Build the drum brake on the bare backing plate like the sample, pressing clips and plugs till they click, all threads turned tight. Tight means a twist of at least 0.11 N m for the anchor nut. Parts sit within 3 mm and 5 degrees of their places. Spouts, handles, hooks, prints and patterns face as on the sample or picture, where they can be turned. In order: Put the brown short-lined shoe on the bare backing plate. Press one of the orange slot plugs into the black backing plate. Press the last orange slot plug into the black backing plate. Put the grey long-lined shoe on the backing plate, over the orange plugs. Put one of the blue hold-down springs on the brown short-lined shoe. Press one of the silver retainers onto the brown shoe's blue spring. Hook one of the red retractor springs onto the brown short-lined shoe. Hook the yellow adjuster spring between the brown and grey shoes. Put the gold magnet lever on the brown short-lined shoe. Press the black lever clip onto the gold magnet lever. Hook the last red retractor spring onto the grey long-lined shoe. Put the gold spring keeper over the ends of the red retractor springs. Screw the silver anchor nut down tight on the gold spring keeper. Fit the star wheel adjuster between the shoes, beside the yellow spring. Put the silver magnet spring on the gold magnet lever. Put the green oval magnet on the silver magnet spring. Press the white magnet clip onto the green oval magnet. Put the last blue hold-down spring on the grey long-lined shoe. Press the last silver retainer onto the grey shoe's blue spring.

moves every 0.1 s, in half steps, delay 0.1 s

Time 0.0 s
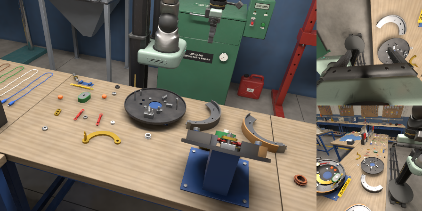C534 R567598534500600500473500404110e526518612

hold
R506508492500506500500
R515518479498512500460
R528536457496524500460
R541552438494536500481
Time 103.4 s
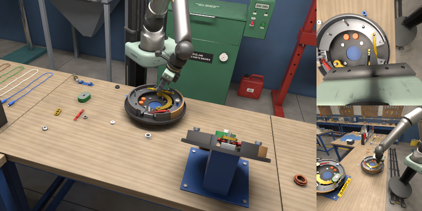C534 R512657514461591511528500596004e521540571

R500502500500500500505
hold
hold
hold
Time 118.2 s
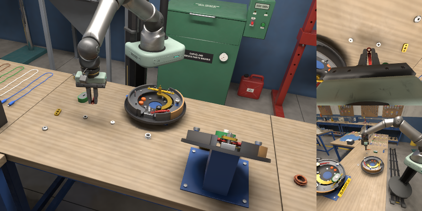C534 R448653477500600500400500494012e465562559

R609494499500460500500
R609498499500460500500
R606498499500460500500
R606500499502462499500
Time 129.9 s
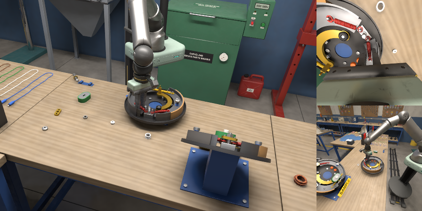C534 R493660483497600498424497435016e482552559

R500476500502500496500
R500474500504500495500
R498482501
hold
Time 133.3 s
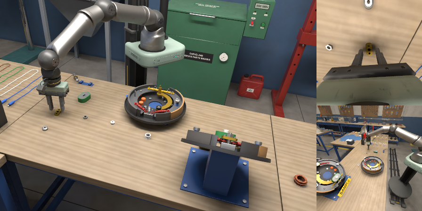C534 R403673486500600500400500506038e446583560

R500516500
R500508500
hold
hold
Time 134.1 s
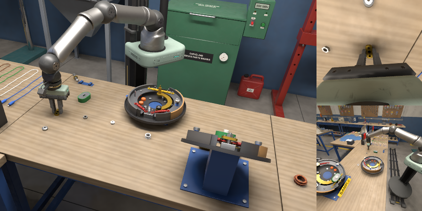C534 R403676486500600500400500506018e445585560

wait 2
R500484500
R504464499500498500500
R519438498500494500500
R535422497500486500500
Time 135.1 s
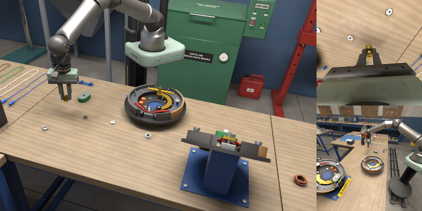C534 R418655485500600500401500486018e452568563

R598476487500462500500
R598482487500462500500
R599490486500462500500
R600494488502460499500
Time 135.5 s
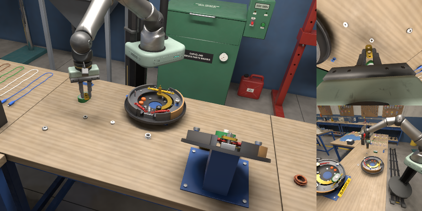C534 R440650482500600500409500458018e459559564

R600498488502460499500
R600498488500462500500
R600500488500462500500
R599500486500460500500
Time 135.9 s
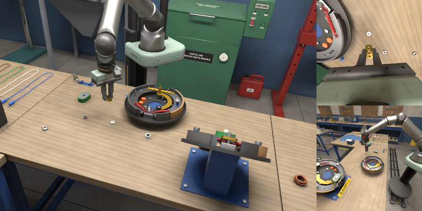C534 R462650479500600500426500432018e467555562

R599500486500462500500
R600498488500462500500e528502487
R596500488500462500500
R589500489499464498500
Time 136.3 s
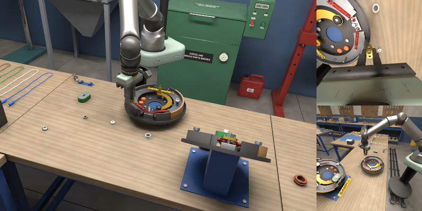C534 R485650476499600500450500413018e475555559

R579500489499470498500
R561500492500478500500
R541500495500484500500
R523500498500490500500
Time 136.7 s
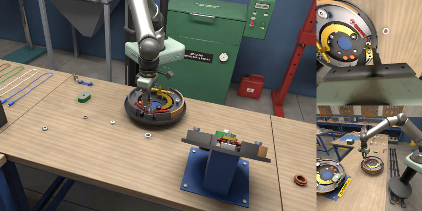C534 R501650474500600500470500405018e481556556

R509500498
hold
hold
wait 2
R500504500
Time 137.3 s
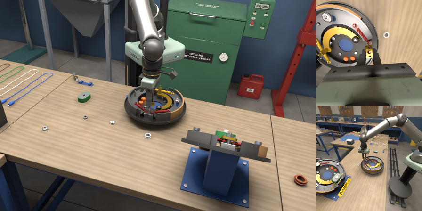C534 R503650474500600500472500404018e482557555

R500510500500502500500
R500512500
R500512500
R500512500
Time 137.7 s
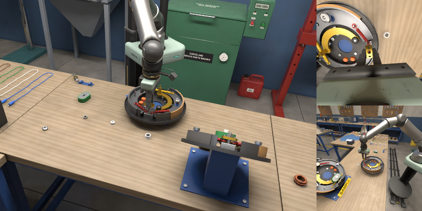C534 R503651474500600500472500404018e482557555

R500512500
R501514502
R501516502
R500518500
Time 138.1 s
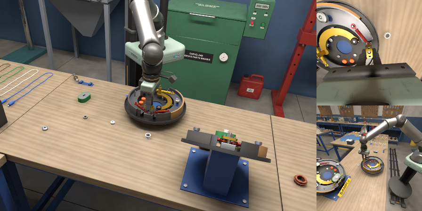C534 R503654474500600500471500404018e482558554

R500518500
R500510500
hold
hold
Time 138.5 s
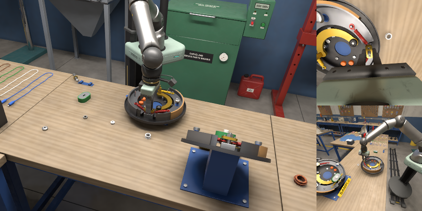C534 R503658474500600500471500404018e482560553

R500500500500500500510
R500500500500500500507
hold
hold
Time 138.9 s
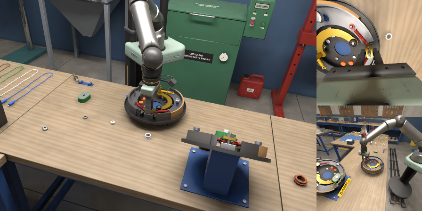C534 R503658474500600500472500404025e482560553

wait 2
R500484500
R496464501500502500500
R471452501500506500500
R441454504500512500510
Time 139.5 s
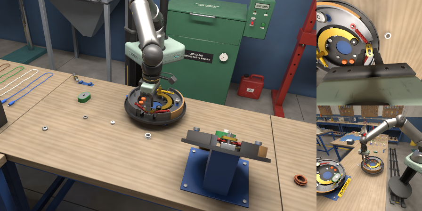C534 R502654474500600500471500404025e482558554

R416472508500516500500
R404490509500518500500
R397500509500520500500
R394500509500520500500e454508515
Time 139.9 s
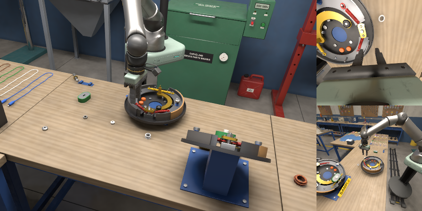C534 R485647476500600500460500408035e476555559

R396500507500520500500
R397500509500520500500
R397502509500520500500
R397506509500520500500
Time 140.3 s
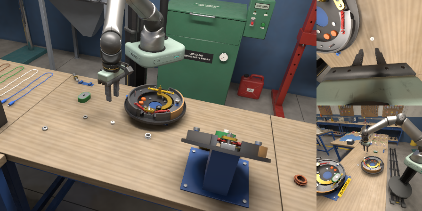C534 R462647477500600500446500416035e466556562

R399518508500520500500
R409532508500518500500
R432558506501514502500
R460576503501508502500
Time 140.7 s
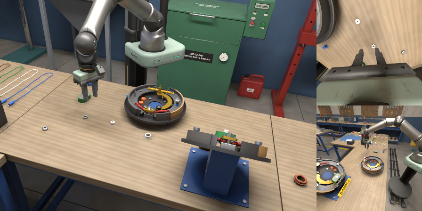C534 R440651479500600500434500425035e458562563

R483576500500504500500
R496562501
R500542500
R502524499
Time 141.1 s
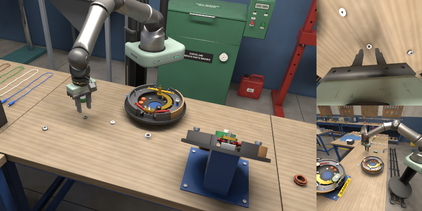C534 R434667480500600500431501428035e454571560

R500512500
hold
hold
hold
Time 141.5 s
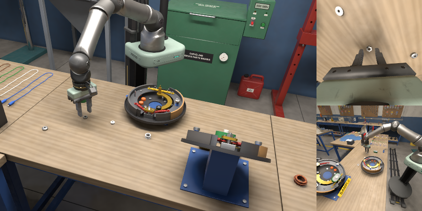C534 R434670480500600500431500427035e454572559

hold
R500512500
R501524502
R500524500
R500516500
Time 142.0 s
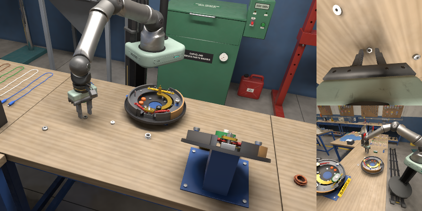C534 R434674480500600500431500427035e454574558

R500510500
hold
hold
R500498500500500500465
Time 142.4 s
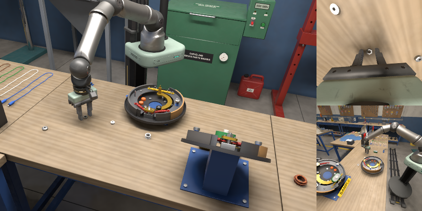C534 R434675480500600500431500427035e454575558

Re494500505
hold
hold
hold
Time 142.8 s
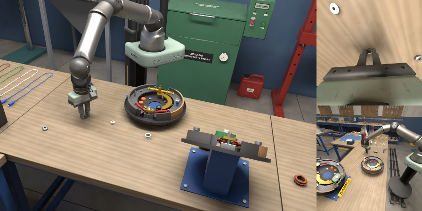C534 R434675480500600500431500428016e453575558

hold
hold
R502482499
R504460499
R514434499500492500500
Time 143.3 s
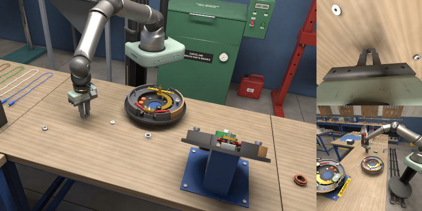C534 R435672480500600500431500427016e453574558

R530416497500482500500
R554418495500470500500
R574432495500458500500
R590452493500450500500
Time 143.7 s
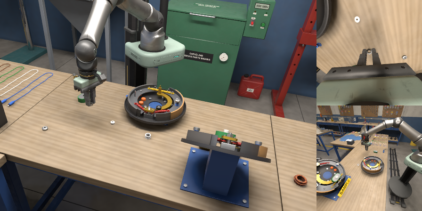C534 R444655479500600500445500416016e457564562

R598468492500444500500
R603482491500440500500
R603490491500440500500
R604498490500440500500e525502487
